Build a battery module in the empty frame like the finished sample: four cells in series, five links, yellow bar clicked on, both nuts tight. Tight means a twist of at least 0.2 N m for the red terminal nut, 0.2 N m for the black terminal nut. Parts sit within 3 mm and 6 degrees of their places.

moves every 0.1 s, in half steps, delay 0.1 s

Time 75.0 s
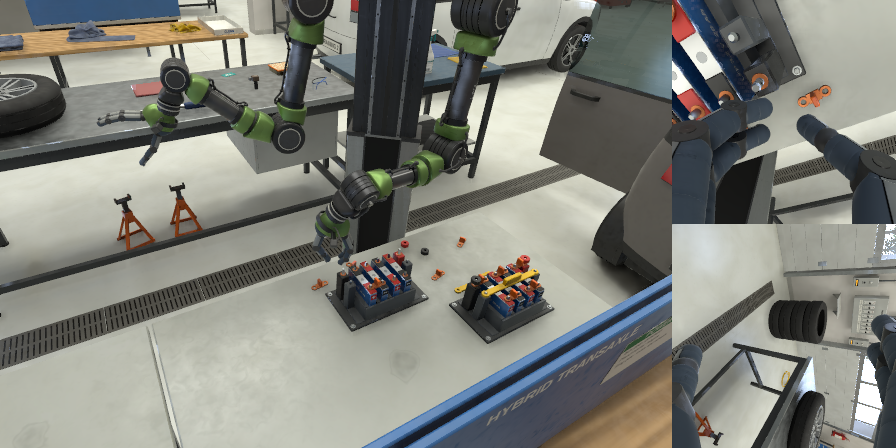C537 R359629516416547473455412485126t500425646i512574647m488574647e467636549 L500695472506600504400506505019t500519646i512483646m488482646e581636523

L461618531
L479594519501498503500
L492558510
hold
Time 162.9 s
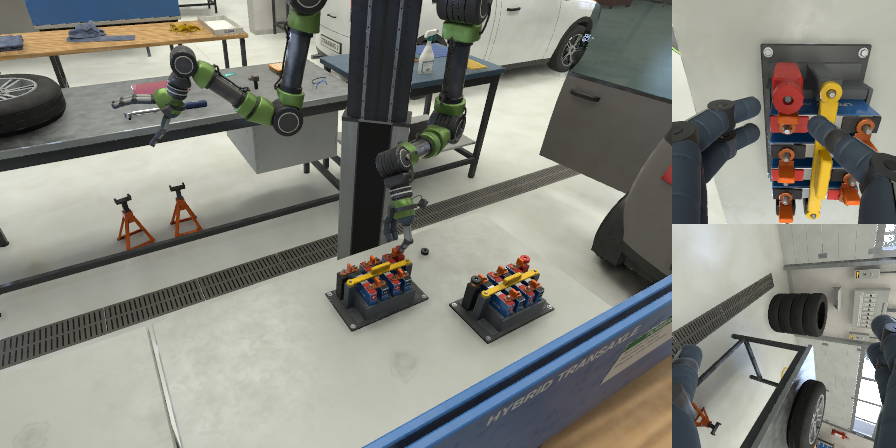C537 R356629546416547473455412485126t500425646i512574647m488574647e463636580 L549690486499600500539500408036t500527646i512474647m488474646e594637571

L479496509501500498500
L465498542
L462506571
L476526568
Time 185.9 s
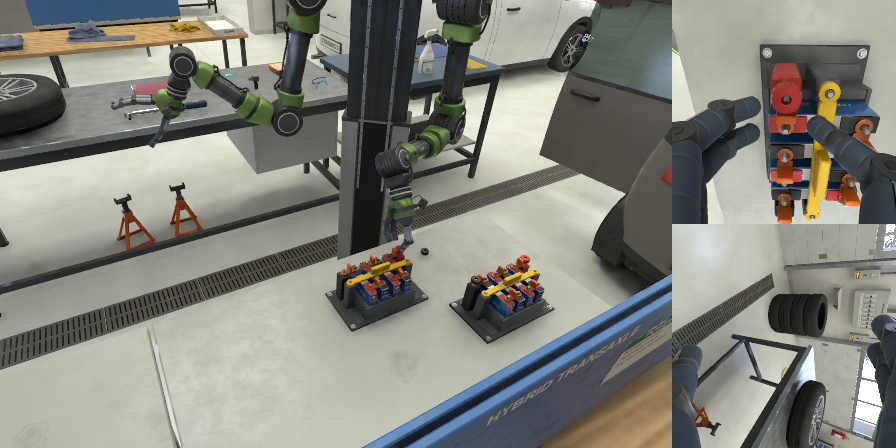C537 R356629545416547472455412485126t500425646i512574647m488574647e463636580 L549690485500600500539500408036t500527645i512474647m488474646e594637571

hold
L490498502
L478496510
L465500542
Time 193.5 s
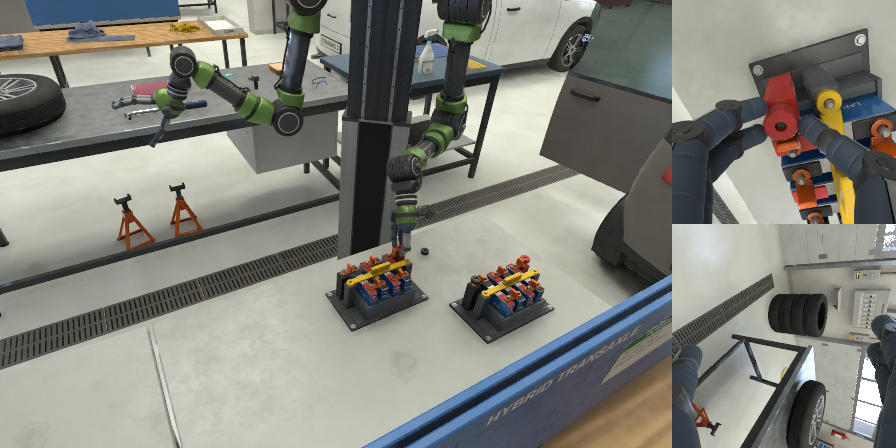C537 R356629545416547472455412485126t500425646i512574647m488574647e463636580 L552695486500600500518500402023t500520645i512479647m488480646e596636576

L502498501500458500500
L502498501500470500500t500503501m500498501
L501498503500482500500
hold
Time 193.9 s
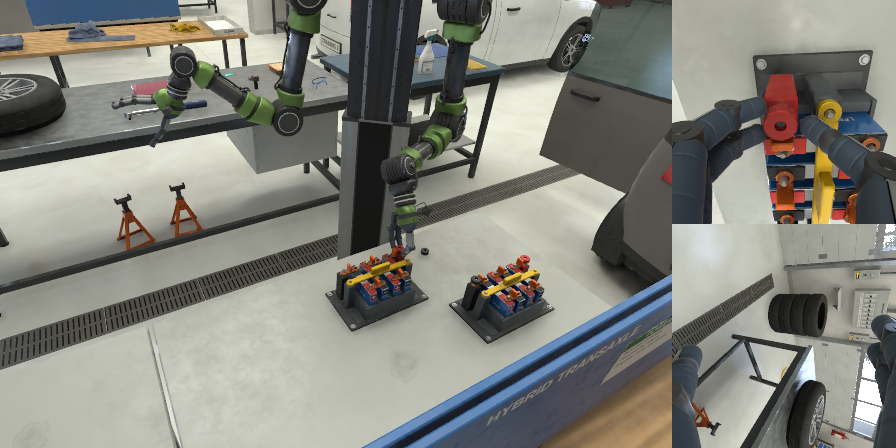C537 R356629545416547472455412485126t500425646i512574647m488574647e463636580 L552695486500600500537500407027t500522645i512478647m488479647e595636573

Lt500496500i500505500m500504500
Lt500495500i500506500m500506500
Lt500495500i500506500
Lt500495500i500506500m500506500
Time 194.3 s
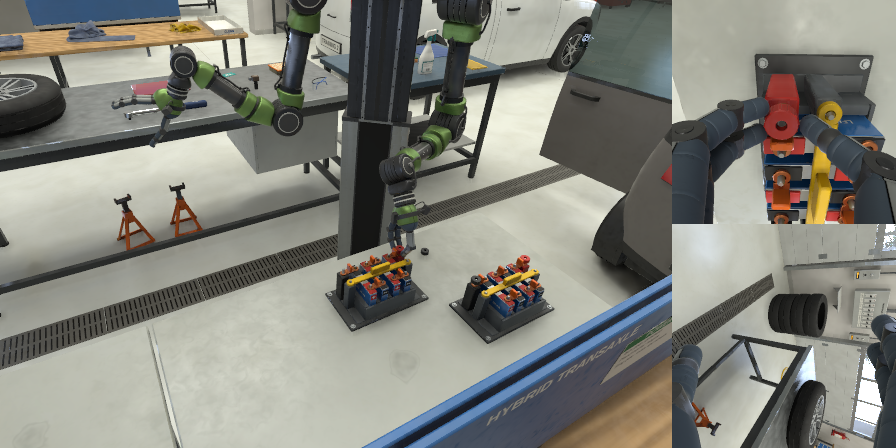C537 R356629545416547472455412485126t500425646i512574647m488574647e463636580 L552695486500600500539500408021t500519645i512482647m488482647e595636573

Lt500494498i500506498m500506498
Lt500480491i500517493m500516493
Lt500468481i500527486m500526487
Lt500465478i500529485m500528486
L504498502500502500500i500530485m500528486
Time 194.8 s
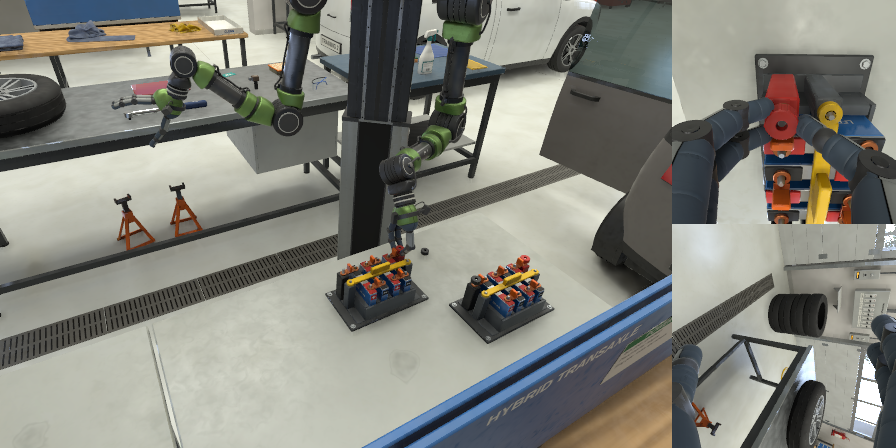C537 R356629545416547472455412485126t500425646i512574647m488574647e463636580 L552695486500600500539500408015t500516644i512484647m488485646e595636573

L503498503500514500500
L503498503498528499500
L503498503498538499500t500467480
L506498502498540499500
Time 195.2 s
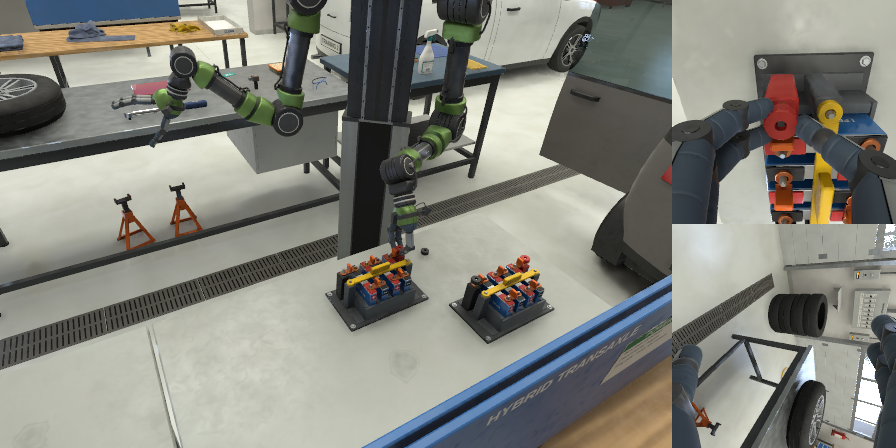C537 R356629545416547472455412485126t500425646i512574647m488574647e463636580 L552696486500600500532500405014t500516644i512484647m488485646e596636574

L506498502498532499500
hold
hold
hold
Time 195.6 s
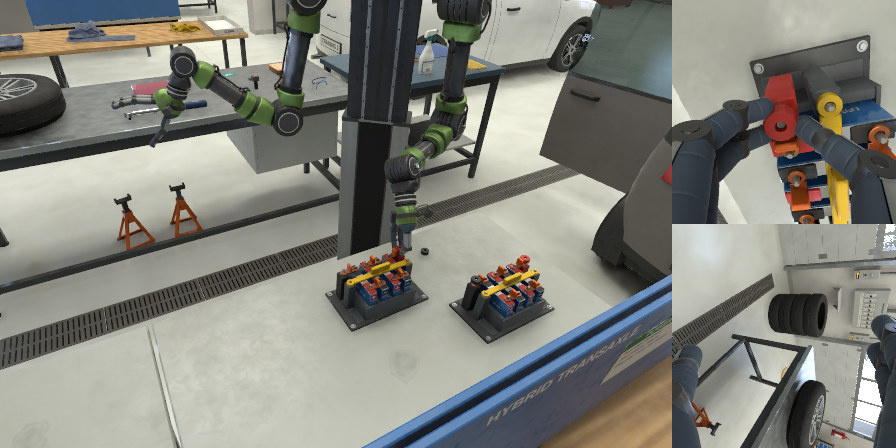C537 R356629545416547472455412485126t500425646i512574647m488574647e463636580 L552696486500600500517500402014t500516644i512484647m488485646e596636576

hold
hold
L504498502500516500500
L504498502500530500500
L506498502500540500500
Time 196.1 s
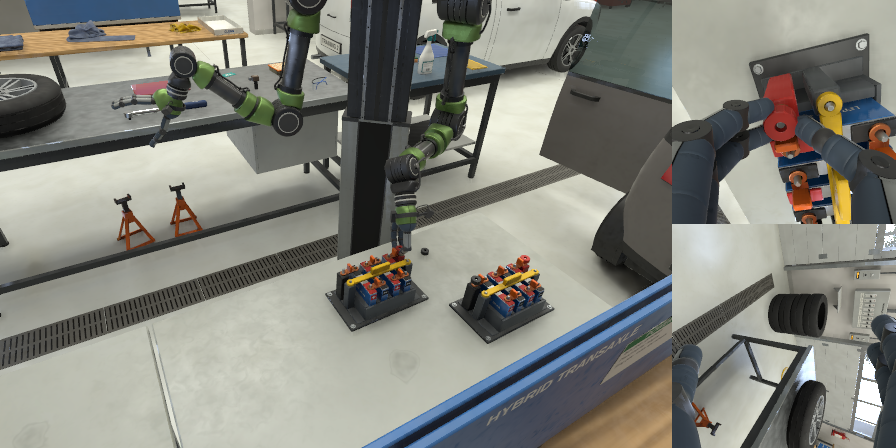C537 R356629545416547472455412485126t500425646i512574647m488574647e463636580 L552696486500600500514500401014t500516644i512484647m488485646e597636576

L506498502498544499500
L506498502498534499500
Li500531484
hold
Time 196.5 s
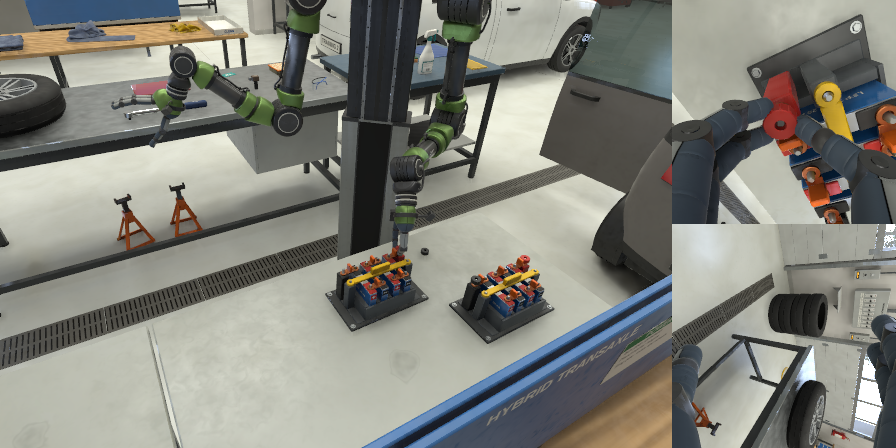C537 R356630545416547472455412485126t500425646i512574647m488574647e463636580 L552695486500600500494500400014t500515644i512483647m488486646e597636578

hold
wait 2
Lt500474487i500525489m500520491
L508496501500504500500t500491496i500509497m500507497
Lt500501500i500499500m500499500
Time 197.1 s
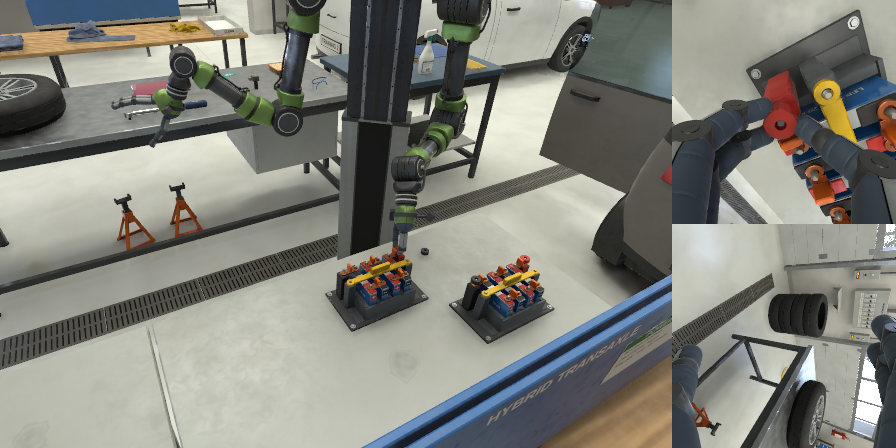C537 R356630545416547472455412485126t500425646i512574647m488574647e463636580 L552695486500600500493500400015t500516644i512483647m488486646e597635578

L510492502t500502500i500498500m500498500
L508484501t500503500i500497500m500498500
L509476504500500500500t500499500i500501500m500501500
L513468510500490500500t500504500i500495500m500496499
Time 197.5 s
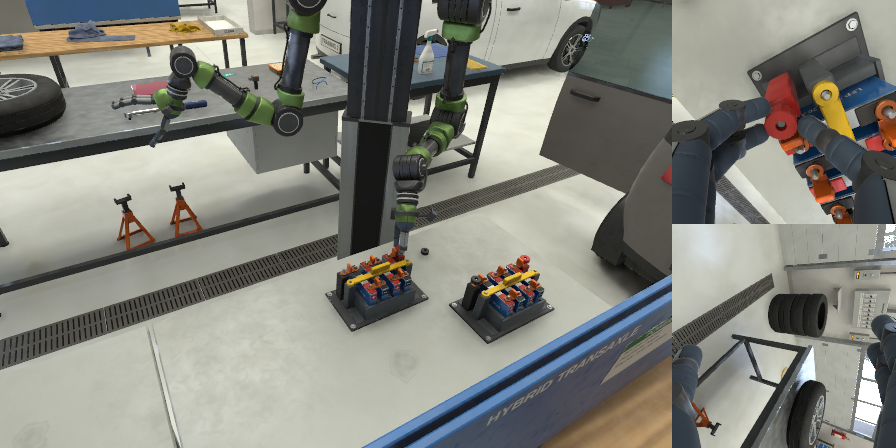C537 R356629545416547472455412485126t500425646i512574647m488574647e463636580 L553694486500600500492500400022t500519645i512481647m488481647e597635579

L520464519500476500500t500508500i500493499m500492499
L538470540500452500500t500507500
L558486559500428500500m500495500
L573516574500408500500t500502501
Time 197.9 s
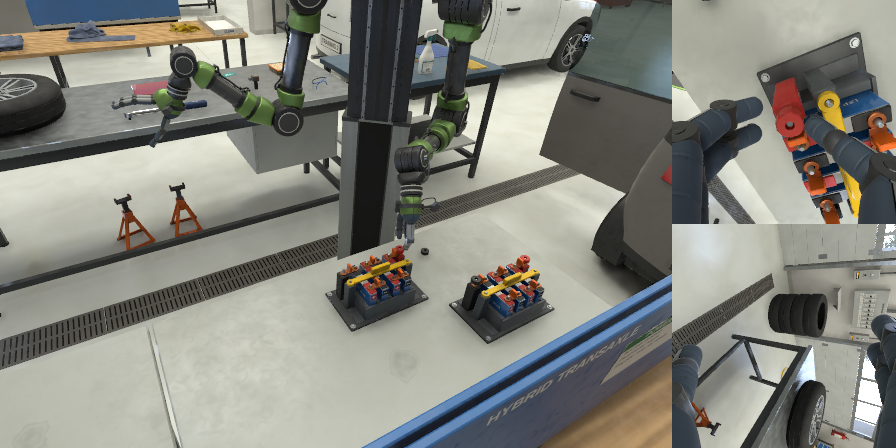C537 R356629545416547472455412485126t500425646i512574647m488574647e463636580 L557689491499600500513500401035t500526645i512474646m488474646e600634583

L582548580500398500500
L584574580501394498500
L584588580501392498500
L582596578499394497500
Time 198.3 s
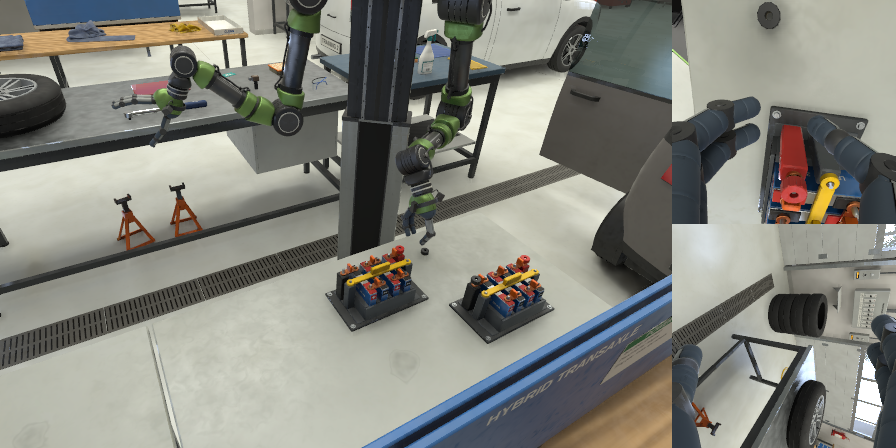C537 R356629545416547472455412485126t500425646i512574647m488574647e463636580 L570699503499600500564501423036t500527646i512474646m488474646e605632589

L578596574499402497500
L563582561499420497500
L546562545501442498500
L528538527500466500500
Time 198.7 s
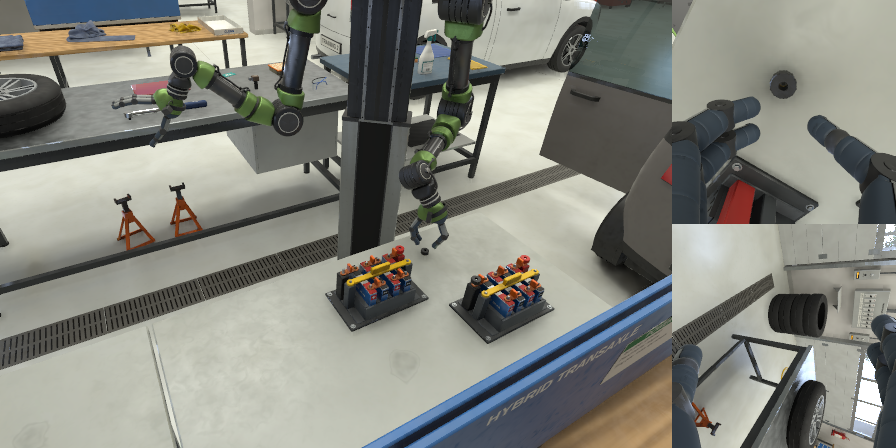C537 R356629545416547472455412485126t500425646i512574647m488574647e463636580 L580712514500600500592500460036t500527646i512474646m488474646e605631592

hold
L507506505500494500500
hold
L502500501
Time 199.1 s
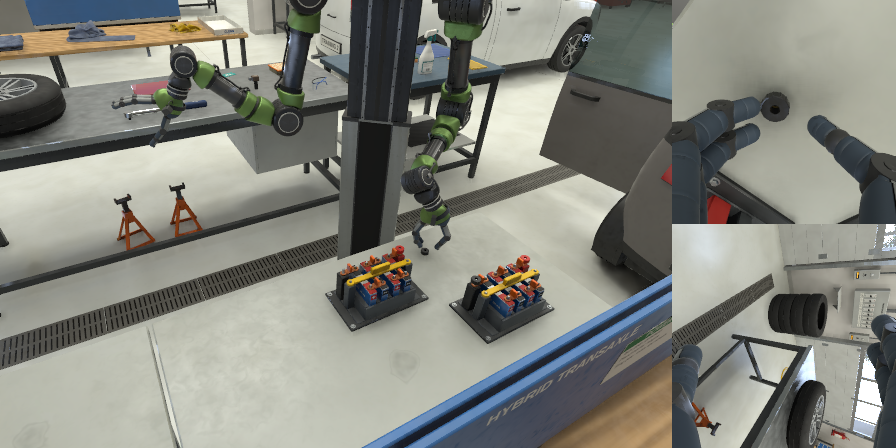C537 R356629545416547472455412485126t500425646i512574647m488574647e463636580 L582714515500600500594500467036t500527646i512474646m488474646e604631593

hold
hold
hold
L500500500
hold
hold
L500500500
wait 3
L496512505500498500500
L491524505500494500500
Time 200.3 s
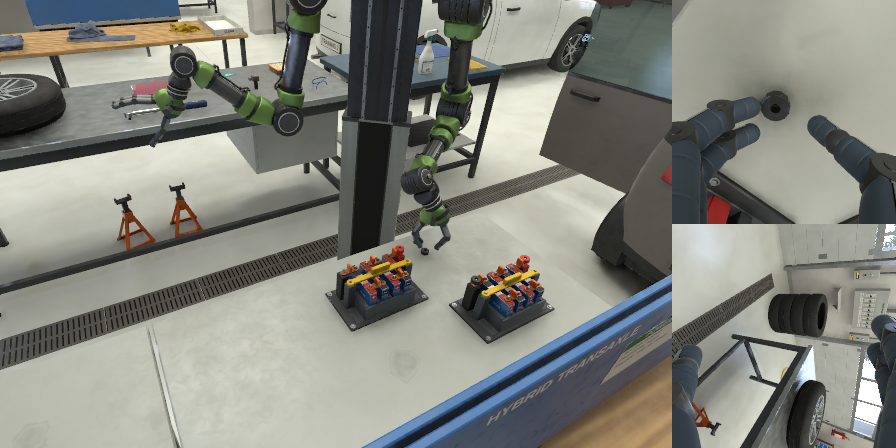C537 R356629545416547472455412485126t500425646i512574647m488574647e463636580 L582715515500600500594500467036t500527646i512474646m488474646e604631592

L491534505
L495536502
L499528502
hold
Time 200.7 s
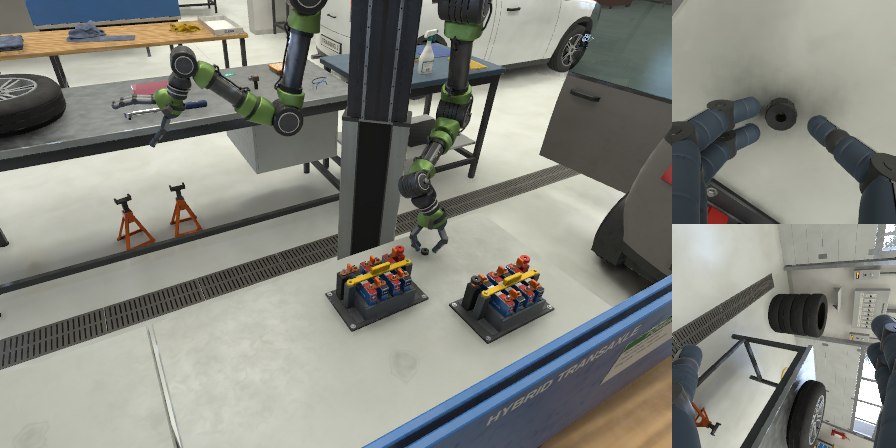C537 R356629545416547472455412485126t500425646i512574647m488574647e463636580 L580720515500600500595500469036t500527646i512474646m488474646e604632590

hold
Lt500495500i500504501m500503501
Lm500504501
Lt500495500i500505500m500505500
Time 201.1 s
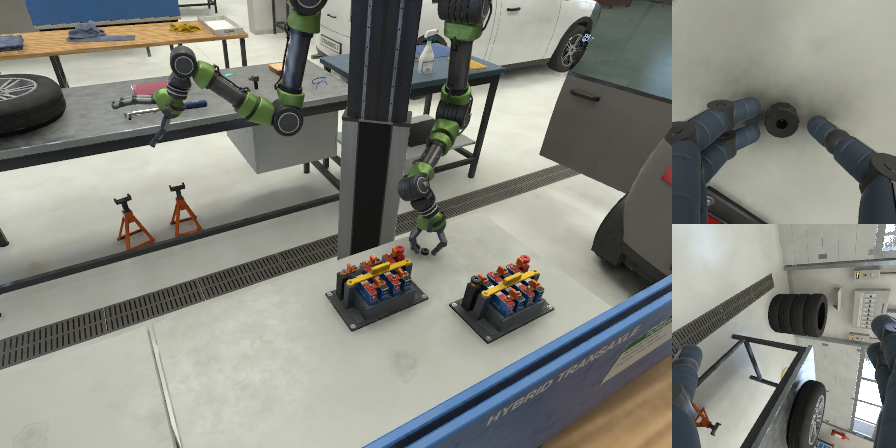C537 R356629545416547472455412485126t500425646i512574647m488574647e463636580 L580721515500600500595500470033t500525646i512475647m488475647e604632590

Lt500495500i500506500m500506500
Lt500495500i500506500m500506500
Lt500495500i500506500m500505500
Lt500495500i500506500m500506500
